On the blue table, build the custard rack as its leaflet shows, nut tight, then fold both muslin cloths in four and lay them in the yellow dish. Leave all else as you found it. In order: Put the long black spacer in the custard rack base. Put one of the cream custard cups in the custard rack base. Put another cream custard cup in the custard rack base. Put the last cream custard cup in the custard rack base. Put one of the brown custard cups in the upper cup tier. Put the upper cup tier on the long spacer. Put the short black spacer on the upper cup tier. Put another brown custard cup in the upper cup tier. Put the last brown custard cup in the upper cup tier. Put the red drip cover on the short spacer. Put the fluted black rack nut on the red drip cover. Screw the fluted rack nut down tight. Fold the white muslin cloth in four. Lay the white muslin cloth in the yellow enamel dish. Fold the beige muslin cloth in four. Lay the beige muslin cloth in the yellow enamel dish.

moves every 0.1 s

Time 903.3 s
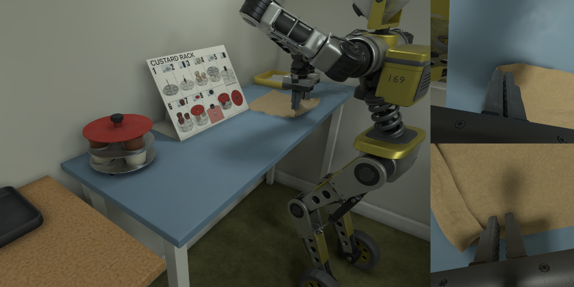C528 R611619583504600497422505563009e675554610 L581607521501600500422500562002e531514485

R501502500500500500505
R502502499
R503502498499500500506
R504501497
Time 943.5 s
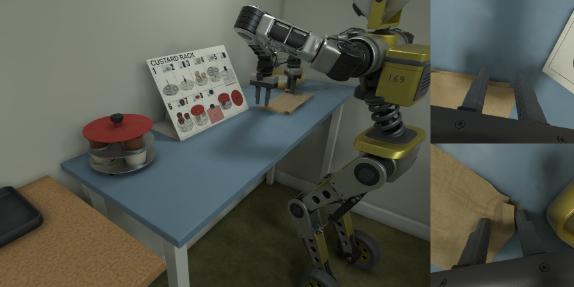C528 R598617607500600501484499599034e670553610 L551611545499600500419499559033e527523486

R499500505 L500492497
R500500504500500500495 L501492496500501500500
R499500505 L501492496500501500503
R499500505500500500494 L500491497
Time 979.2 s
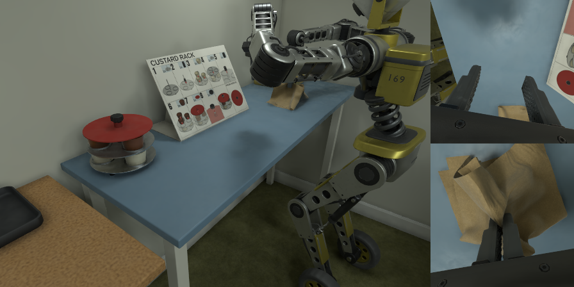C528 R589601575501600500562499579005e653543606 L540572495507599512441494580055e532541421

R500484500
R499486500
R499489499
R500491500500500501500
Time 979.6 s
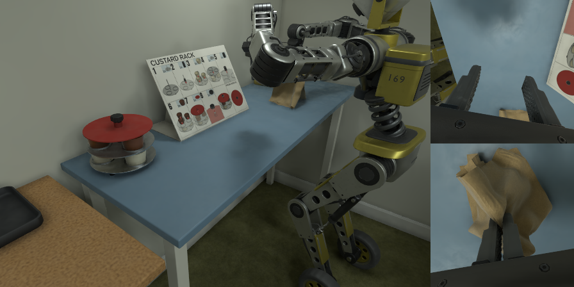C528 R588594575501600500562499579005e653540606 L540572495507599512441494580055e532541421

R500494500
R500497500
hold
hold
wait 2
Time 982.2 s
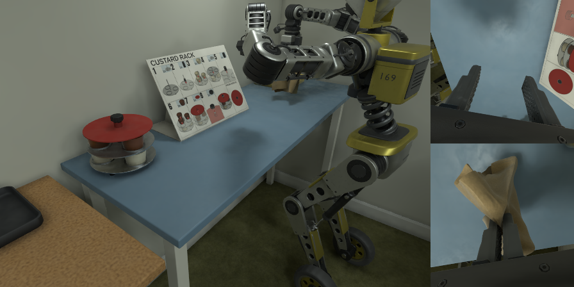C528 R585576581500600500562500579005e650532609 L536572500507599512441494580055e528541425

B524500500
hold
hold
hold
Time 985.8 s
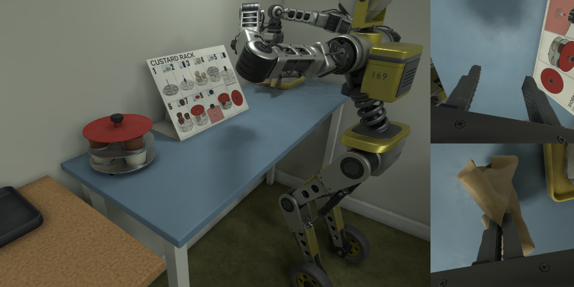C528 R570577608500600500564500577005e641534613 L531572505507599512441494580055e524541430

R498503521500501500500
R499503521
R500503520501501500500
R502504520501501500500
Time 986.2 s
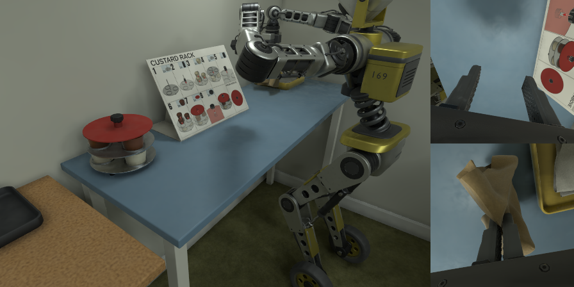C528 R570579617500600500565500576005e641535613 L531572505507599512441494580055e524541430

R503504520500501500500
R503504520500501500500
R502504519
R502503516500501500500
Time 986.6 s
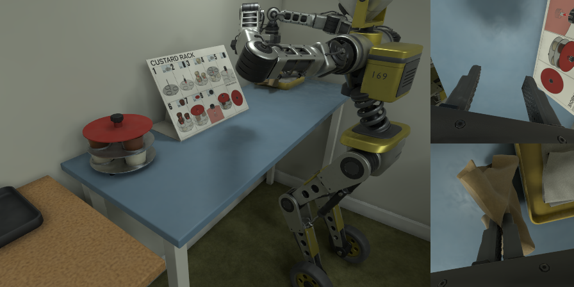C528 R572580625500600500566500575005e642536613 L532572505507599512441494580055e524541430

R501502512
R501501508
hold
R500500501
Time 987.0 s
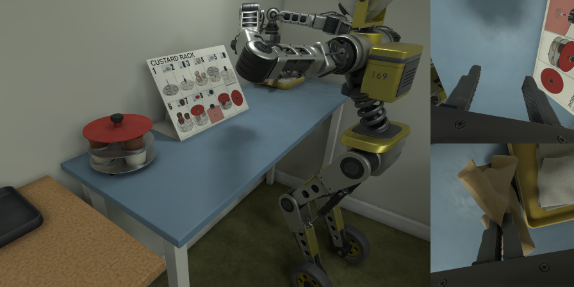C528 R572581628500600500566500575005e642536613 L532572505507599512441494580055e524541430

hold
R500500500
hold
hold
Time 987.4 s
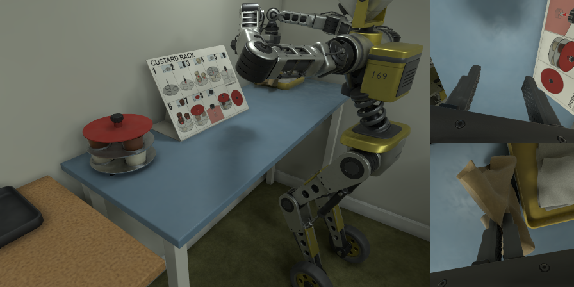C528 R572581628500600500566500575005e642536613 L532572505507599512441494580055e524541430

hold
hold
hold
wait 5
R504502504
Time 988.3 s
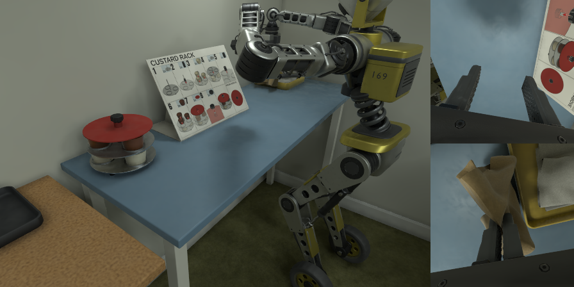C528 R572581628500600500566500575005e642536613 L532572505507599512441494580055e524541430

R508504508
R509506509
R509506509
R509505509
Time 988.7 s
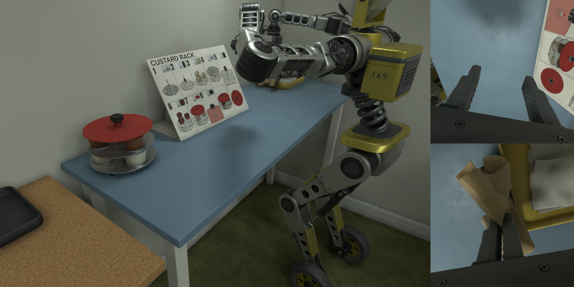C528 R575583631500600500566500575005e645537615 L532572505507599512441494580055e524541430

R509505509500500501500
R509505509
R509504510500499500500
R509505510500499500500
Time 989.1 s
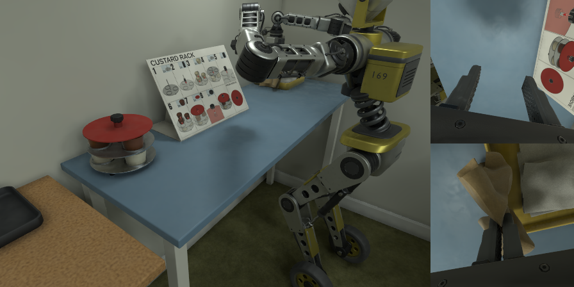C528 R580585636500600500566500575005e649539616 L532572505507599512441494580055e524541430

R509505511499500501500
R509505512498500502500
R510505512
R510505512498500501500
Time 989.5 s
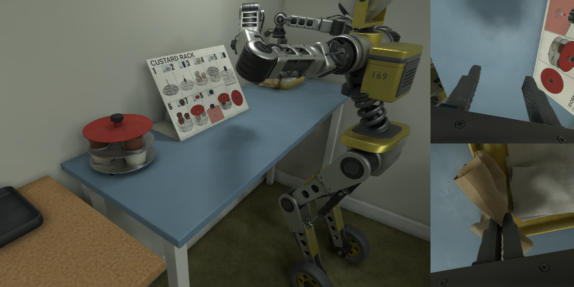C528 R583587641498600498566503575005e653540617 L532572505507599512441494580055e524541430

R510505512498500501500
R509505512498500502500
R509505512
R509505512499500501500
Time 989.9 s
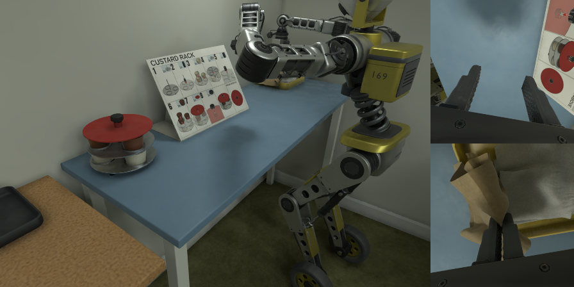C528 R588590647495600495566507575005e655542618 L532572505507599512441494580055e524541430

R508505511498500501500
R508505510498500502500
R508504510499500502500
R509504511499500501500
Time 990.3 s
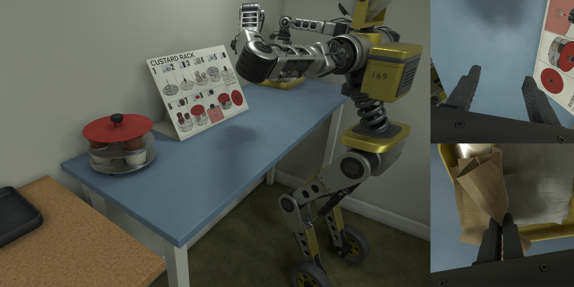C528 R592592651493599493565510575005e658544619 L532572505507599512441494580055e524541430

R508505510498500501500
R508505510498500501500
R508504510498500501500
R505503506499500501500
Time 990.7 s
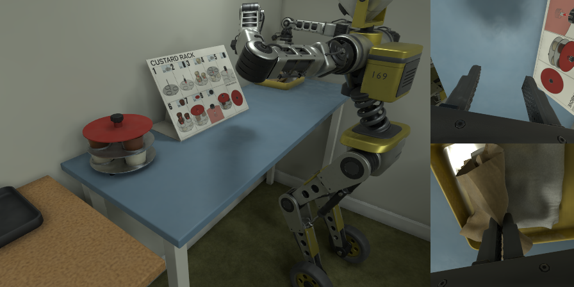C528 R596594656491599490565513575005e658545619 L532572505507599512441494580055e524541430

hold
hold
hold
hold
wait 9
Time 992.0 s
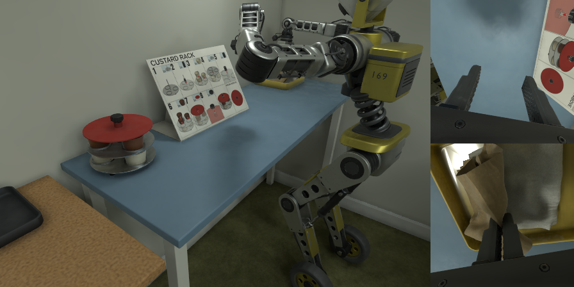C528 R596594656491599490565514575005e659545619 L532572505507599512441494580055e524541430

R503504504499500501500
R506508507498500502500
R507511509497500502500
R506511509497500501500
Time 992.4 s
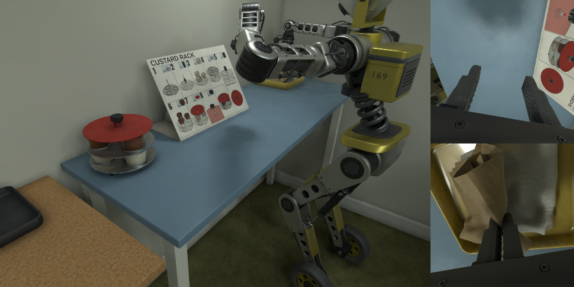C528 R599598659489598486565518574005e659547619 L532572505507599512441494580055e524541430

R505510508498500501500
R506510508498500502500
R506510507498500502500
R505509506
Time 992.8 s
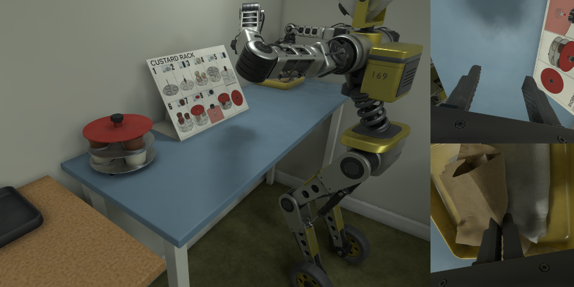C528 R601602662486598483564522574005e658549619 L532572505507599512441494580055e524541430

R504508505499500501500
R504508505
R504508505499500501500
R503507505
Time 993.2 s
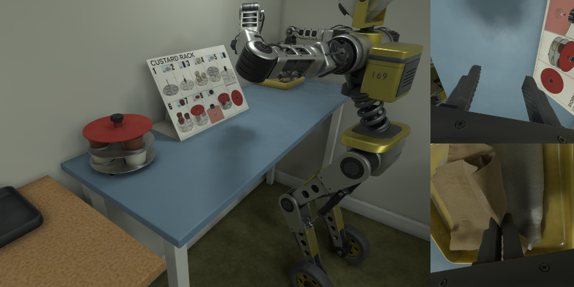C528 R603606665485597482564524573005e657551618 L532572505507599512441494580055e524541430

R503507505499500501500
R503506504
R502506503
R502505503
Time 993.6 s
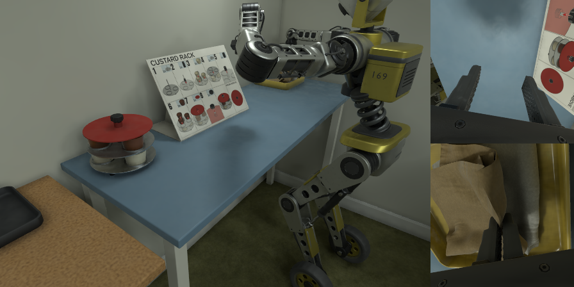C528 R604609666484597481564525573005e655552618 L532572505507599512441494580055e524541430

R502505503499500500500
R502505503
R501503501
hold
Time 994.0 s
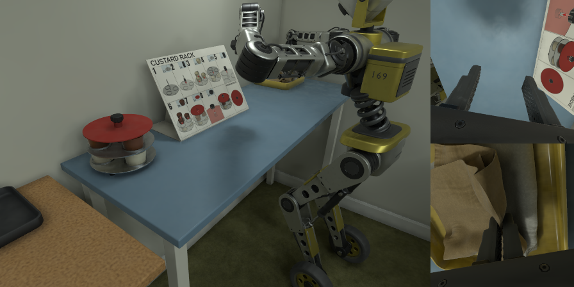C528 R605610667484597480563526573005e652553617 L531572505507599512441494580055e524541430

hold
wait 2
R500502501500500501500
R501504502
R501505502
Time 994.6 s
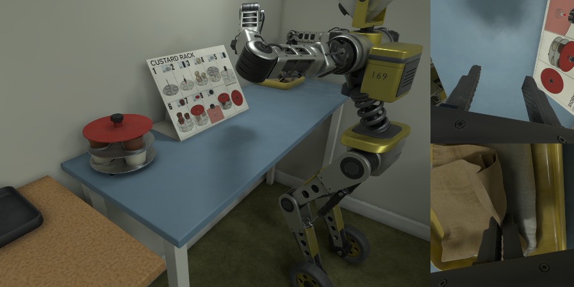C528 R605611668483597480563526573005e652554617 L532572505507599512441494580055e524541430

R501505501
hold
R500501501
hold
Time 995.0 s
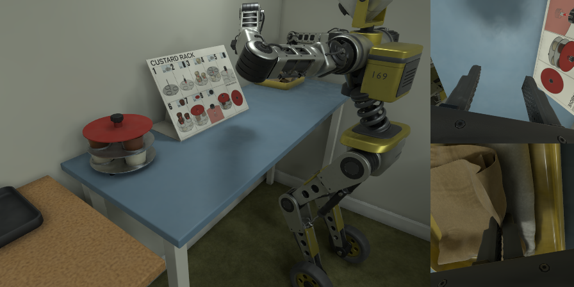C528 R605612668483597480563526573005e652554617 L532572505507599512441494580055e524541430

hold
hold
R500500500500500500507
hold
hold
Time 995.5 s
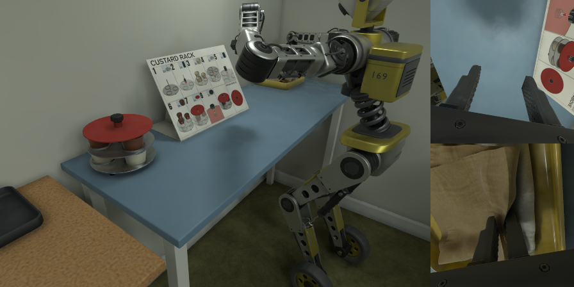C528 R605612668483597480563526573012e651554617 L532572505507599512441494580055e524541430

hold
R500500500500500500508
hold
R500500500500500500506
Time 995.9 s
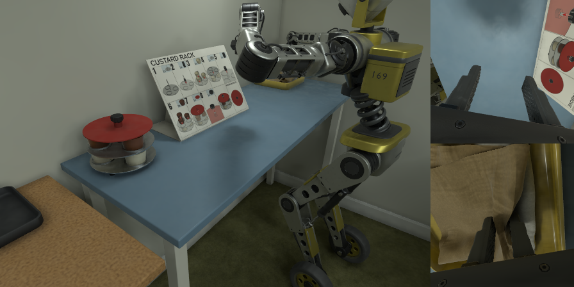C528 R605612668483597480563526573020e651554617 L532572505507599512441494580055e524541430

hold
hold
hold
R501500501
R502499502501500500500
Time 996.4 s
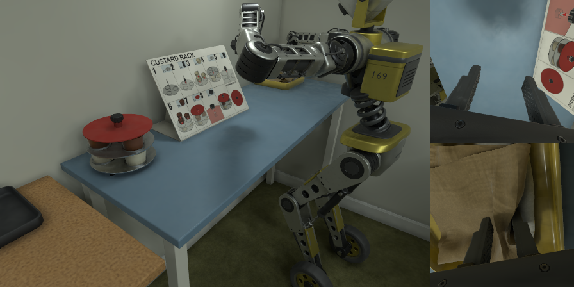C528 R605612668483597480563526573026e651554617 L532572505507599512441494580055e524541430

R503499503501500499503
R503499504501500499500
R502499503501500499500
R503499504501500499500
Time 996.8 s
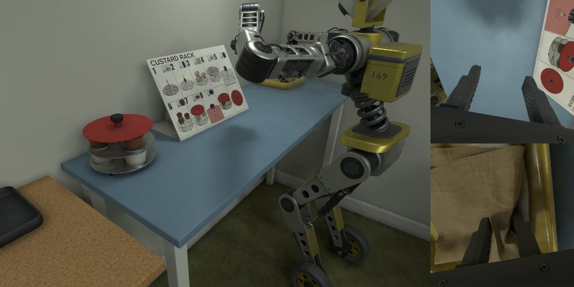C528 R606612669485597481564524573029e651554617 L531572505507599512441494580055e524541430

R504499504502500498500
R504499504503500498500
R504498505503500498497
R504498505502500498500
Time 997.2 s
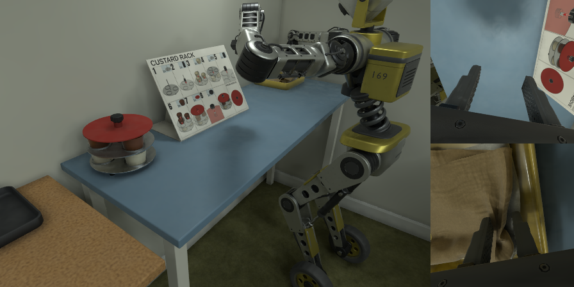C528 R609611672488598485564519574026e651553617 L532572505507599512441494580055e524541430

R503498505502500498500
R504498505503500498500
R504499505503500498500
R503499503
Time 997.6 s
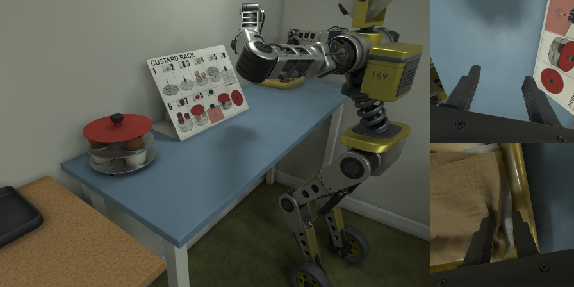C528 R610611674491599489565515575026e651552617 L532572505507599512441494580055e524541430

hold
R500500500
hold
hold
R499491497502500498504
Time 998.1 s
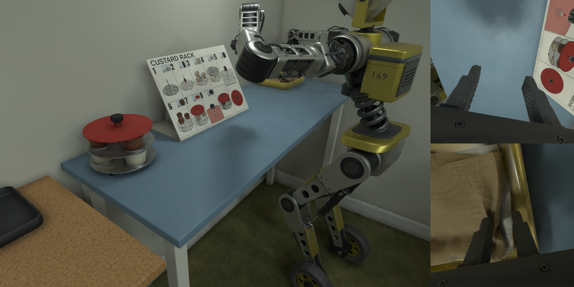C528 R610610674491599489565514575026e651552617 L531572505507599512441494580055e524541430

R498481495503500497510
R497473492504498497500
R495471490504496497509
R493473488504491497500
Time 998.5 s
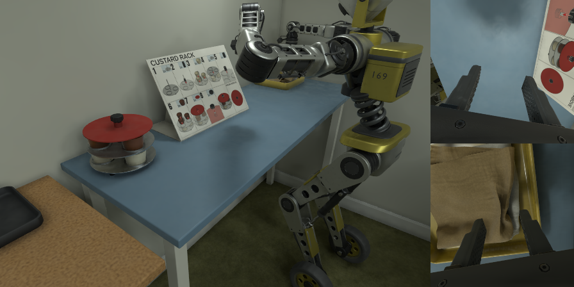C528 R608598670496600495562506578045e658547619 L532572505507599512441494580055e524541430

R492478486502486498508
R490481485501484499500
R490481485502483500508
R490481484502483499500
